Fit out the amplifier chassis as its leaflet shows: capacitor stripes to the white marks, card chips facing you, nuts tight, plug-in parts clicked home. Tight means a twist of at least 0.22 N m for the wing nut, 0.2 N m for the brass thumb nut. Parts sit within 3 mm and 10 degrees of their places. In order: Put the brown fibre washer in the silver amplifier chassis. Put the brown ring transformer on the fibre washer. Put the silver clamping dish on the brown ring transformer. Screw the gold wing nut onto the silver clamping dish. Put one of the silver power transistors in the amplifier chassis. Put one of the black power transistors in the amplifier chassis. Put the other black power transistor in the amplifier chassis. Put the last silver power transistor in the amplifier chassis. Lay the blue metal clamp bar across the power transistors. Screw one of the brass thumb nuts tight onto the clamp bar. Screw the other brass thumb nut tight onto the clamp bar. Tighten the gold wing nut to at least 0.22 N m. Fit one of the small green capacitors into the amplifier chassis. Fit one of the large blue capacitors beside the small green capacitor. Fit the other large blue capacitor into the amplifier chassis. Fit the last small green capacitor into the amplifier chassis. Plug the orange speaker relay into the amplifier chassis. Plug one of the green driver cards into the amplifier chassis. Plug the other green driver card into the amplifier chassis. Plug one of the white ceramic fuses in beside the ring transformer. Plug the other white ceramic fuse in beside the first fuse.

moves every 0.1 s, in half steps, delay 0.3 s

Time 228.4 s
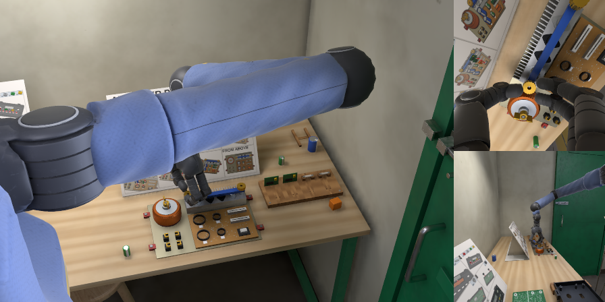C541 R469781529499600499575500433021t500478659i515521660m485521660e554650477

R499496498500402500500
R501498497500402500500
R498498496500402500500
R498496496500404500500e502496499
R499496498500430500500
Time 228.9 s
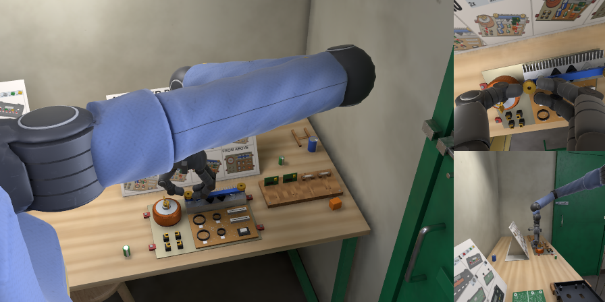C541 R470782529499600500599501517021t500478659i515521660m485521660e554649478

R499496498500468500500
R498498496
hold
Rt500501500i500498500m500498500
Rt500505500i500494500m500495500
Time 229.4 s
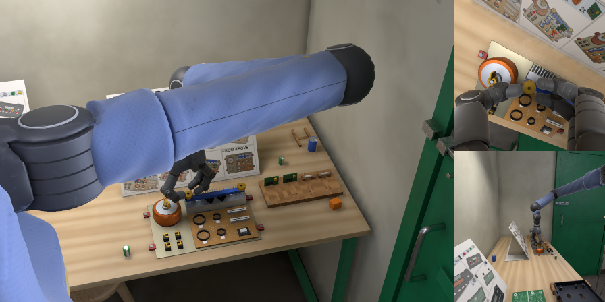C541 R469782528499600499579501562021t500478659i515521660m485521660e553649478

R499496498500502500500
R499496498500514500500t500504500i500494499m500495500
R499498498502530499500t500500499i500499499m500500499
R499498498502554499500t500502498i500498498m500499499
R499498498500580500500t500505496i500496497m500497498
R499496498500596500500t500506496i500495497m500496498e502496499
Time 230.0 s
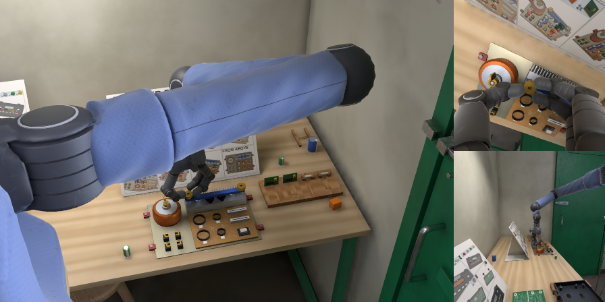C541 R469781529499600500585501553013t500481659i515516661m485516660e553649478

R499496498500600500500t500508496i500494497m500495498
R499496498500600500500
R499496498500600500500
R501496497500600500500
R501496497500600500500
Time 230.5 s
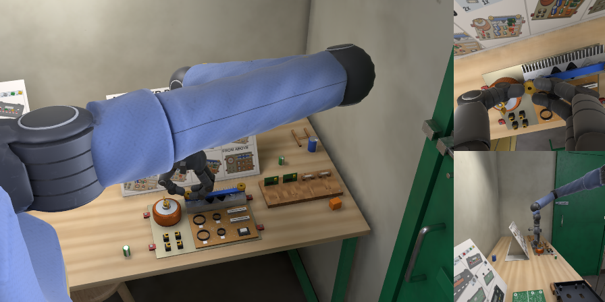C541 R469782529499600500594501466012t500481659i515516660m485515659e554649478

R501496497499600498500
R501496497499598498500e499496503
R501496497500598500500
R500496496500600500500
R500496496499600498500
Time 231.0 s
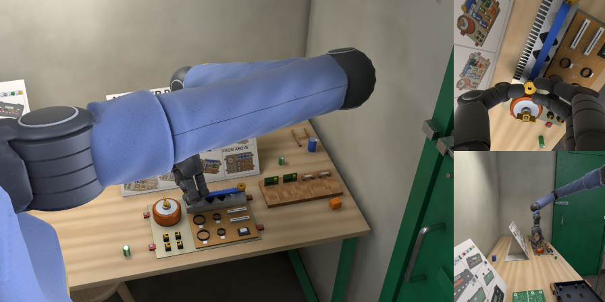C541 R469782529499600500540500408012t500481659i515516660m485515659e554650477

R500498496499600498500
R500498496500600500500
R500496496500600500500
R500496496500598500500e500496500
R500498496500598500500
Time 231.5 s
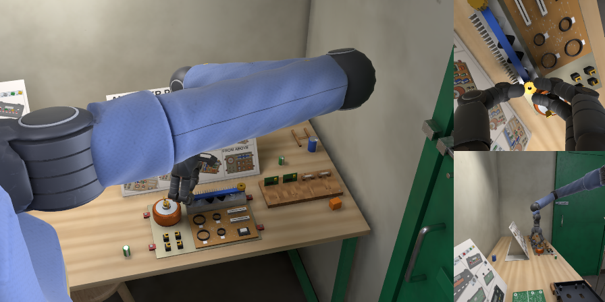C541 R469782529499600500452500412012t500481659i515516660m485515659e554651476

R498496496498600501500
R500496496498600501500
R498498496499600498500
R498498496499600498500
R498496496500600500500
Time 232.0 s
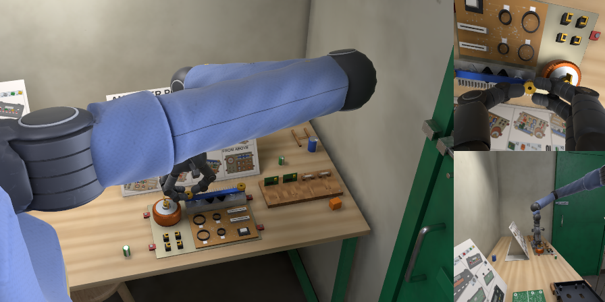C541 R470782529499600500401499483012t500481659i515516660m485515660e554651476

R498496496500600500500e504498495
R498496496500598500500
R498498496500598500500
R498496496500600500500
R498496496500600500500e501502497
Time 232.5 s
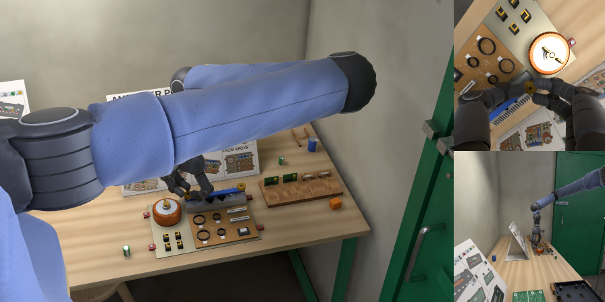C541 R470782529499600500426500567012t500481659i515516660m485515659e554652476

R498496496500600500500
R499496498500600500500
R499496498500596500500e500496500
R499496498500564500500
hold
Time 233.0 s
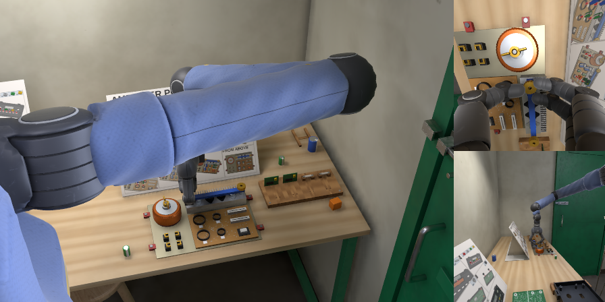C541 R470782528499600500506500600012t500481659i515516660m485515659e554653476

R499496498500504500500
hold
Rt500505497i500496499m500496498
R499496498500498500500t500502499i500498499m500499499
R499496498500494500500t500499500i500501500m500501500
R499498498500478500500t500498500i500502500m500502500
R499498498502458499500t500496500i500504500m500504500
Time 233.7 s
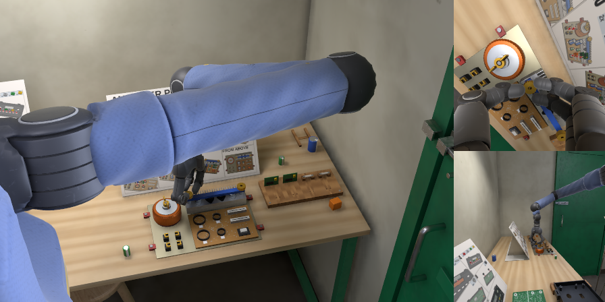C541 R469782528499600500534501594012t500481659i515516660m485515659e554652476

R498496496502432499500i500505500m500504500
R498496496500412500500i500503500m500504501
R499496498500404500500
R499498498500402500500
R499496498500402500500t500501500
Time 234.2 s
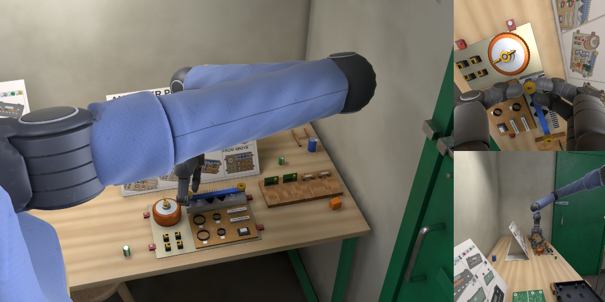C541 R470782528499600500497500600020t500477659i515520660m485519659e554652476

R498496496500402500500e499492503
R498496496500400500500
R497496499500400500500
R499498498500402500500
R499498498500402500500
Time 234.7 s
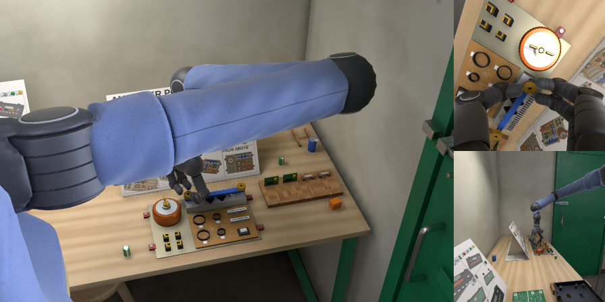C541 R470782528499600500420500560021t500478659i515521660m485521660e554651476

R499498498500402500500
R499496498501402502500e500492500
R499496498501402502500
R499496498502402499500
R498498496502402499500
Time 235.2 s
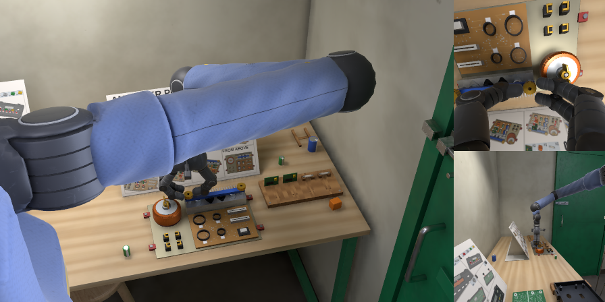C541 R470782529499600499403499475021t500478659i515521660m485521660e554651477

R498498496500400500500
R498498496500400500500
R497496499500402500500
R497496499501402502500e500494500
R499496498501402502500
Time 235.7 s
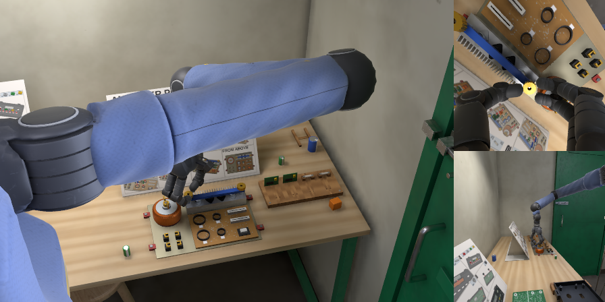C541 R470782528499600499459499409020t500478659i515521660m485521660e554651477

R498496496502402499500
R498496496502402499500
R499496498500402500500
R499498498500402500500e499494503
R498498496501400502500
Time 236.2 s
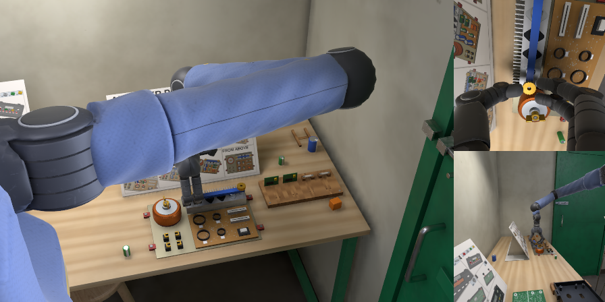C541 R469782528499600500545500411020t500478659i515521660m485521660e554650477

R498496496501400502500
R500496496500402500500
R499496498502402499500
R497496499502402499500e501492502
R499498498500402500500
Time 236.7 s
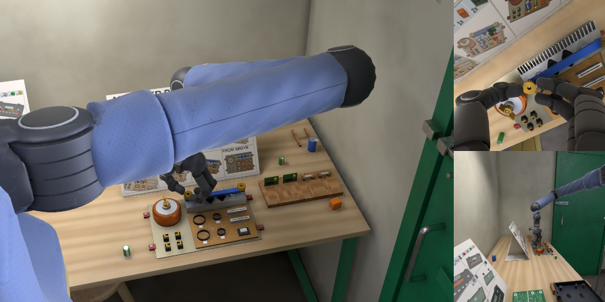C541 R470782528499600499598501480020t500478659i515521660m485521660e554650477

R497498499500410500500
R498498496500446500500
R498496496500480500500
hold
hold
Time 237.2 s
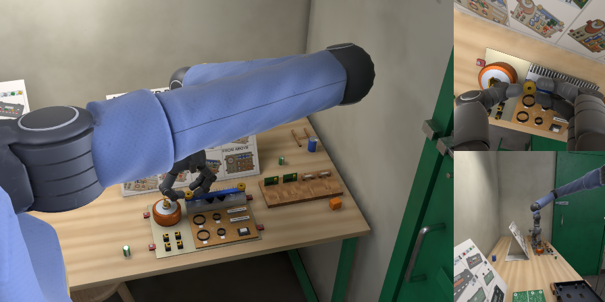C541 R469782529499600500581501559020t500478659i515521660m485521660e553649478

R499496498500502500500t500505500i500495500m500495500
R499496498500506500500
R499496498500520500500t500505500i500495500m500495500
R499498498500536500500t500500499i500500499m500500499
R499498498500562500500t500502497i500499498m500499498
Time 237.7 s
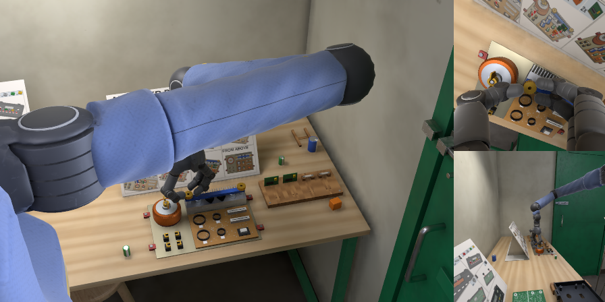C541 R469782528499600499579501561015t500481659i515518660m485518660e553649478

R499498498500586500500t500505496i500497497m500497498
R499498498500598500500t500506496i500495498m500496498
R501498497500600500500e501498497
R501498497501600497500t500507497i500495498m500495498
R499498498499600498500
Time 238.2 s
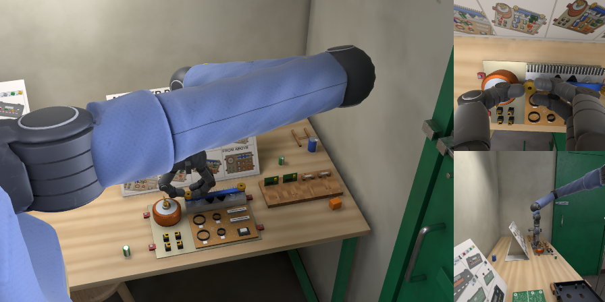C541 R469782529499600499600501505013t500481658i515516659m485516659e554650477

R499498498500600500500
R501498497500600500500i500495498
R500498496500598500500
R500498496499598498500e502500499
R500498496499600498500
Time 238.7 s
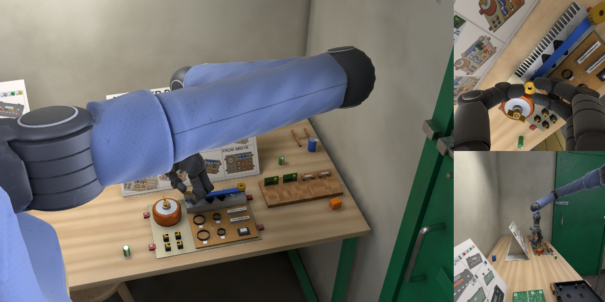C541 R469782529499600500565501424013t500481659i515516660m485516659e554650477

R500498496499600498500
R500498496500600500500
R500498496500600500500e500496500
R500498496500600500500
R500498496499598498500
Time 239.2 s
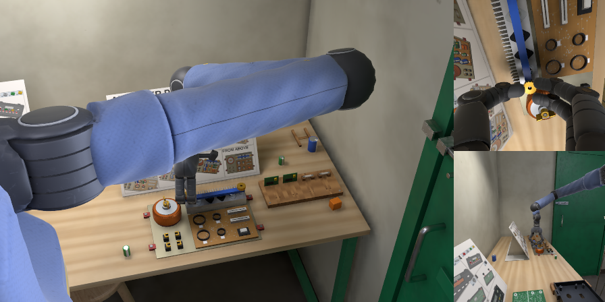C541 R469782529499600500481500402013t500481659i515516660m485516659e554651477

R500498496500598500500
R500498496500600500500
R500498496498600501500
R498498496498600501500
R498498496500600500500e500498500
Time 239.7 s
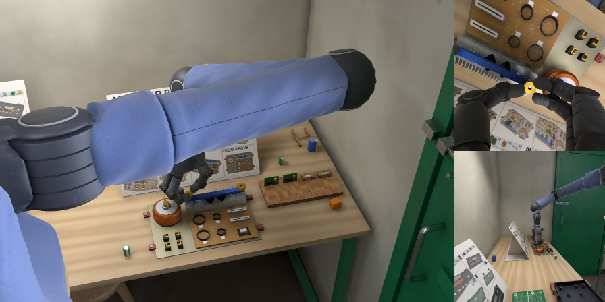C541 R470782529499600500411499454013t500481659i515516660m485516660e554651476

R498498496500600500500
R498498496500598500500
R498498496500598500500
R498498496500600500500
R498498496500600500500
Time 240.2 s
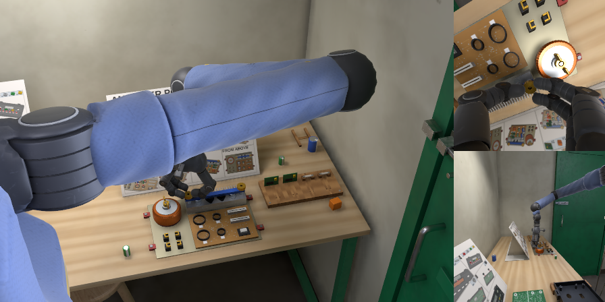C541 R470782529499600500409499541013t500481659i515516660m485516660e554651476

R498498496500600500500
R496498497500600500500e500500500
R497498499500600500500
R499498498500600500500
R499498498500588500500
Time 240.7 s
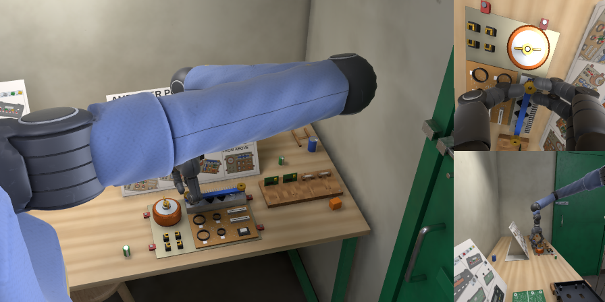C541 R470782528499600500476500597013t500481659i515516660m485516660e554653476

R499498498500552500500
hold
hold
R499498498500498500500t500506497
R499498498500494500500t500503499i500498499m500498499
